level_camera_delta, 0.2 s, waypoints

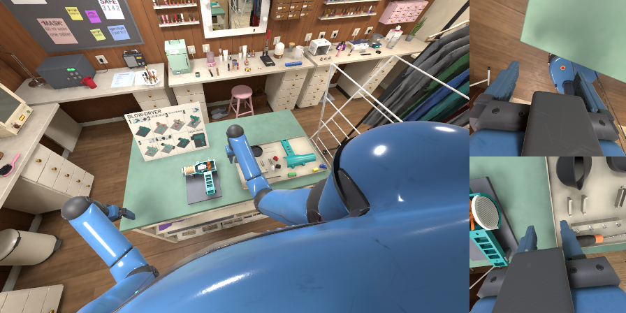R 3 744 476, 1 100 0, 96 -1 27, 42. L -510 739 145, 0 100 1, 90 0 43, 94. Base. Camera 860, 0 83 56, 100 0 0

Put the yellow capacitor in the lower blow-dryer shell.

R560505499500497499500 L499500500 B500500500
